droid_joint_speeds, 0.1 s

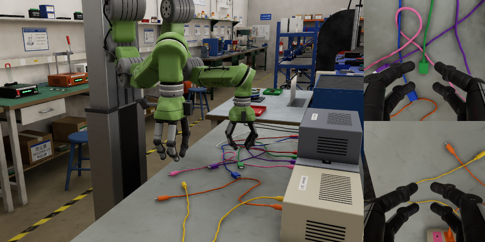R joints 41 -31 84 58 57 -144 -74, 359 -439 190, 0 0 -100, 0 100 0, 18, tips 18 -17 147, 18 17 147, -18 17 147, -18 -17 147. L joints -30 -22 68 50 40 -118 -87, 423 0 83, 0 -1 -100, 91 40 0, 28, tips 18 22 147, 18 -22 146, -18 -22 147, -18 22 147. Torso joints 797. Base. Camera 723 -1170 487, -40 88 -25, 91 41 -2

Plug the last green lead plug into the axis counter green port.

[0.00, 0.04, -0.16, 0.06, -0.09, 0.12, -0.09, 0.86, 0.000, 0.000, 0.000, 0.000, 0.000, 0.000, 0.000, 0.000, 0.000, 0.000, 0.000, 0.000, -0.02, 0.13, -0.26, -0.35, -0.38, 0.71, -0.36, 0.77, 0.000, 0.011, 0.000, 0.000, 0.000, 0.000, 0.000, 0.000, 0.000, 0.000, 0.021, 0.000, 0.039, 0.000, 0.000, 0.00]
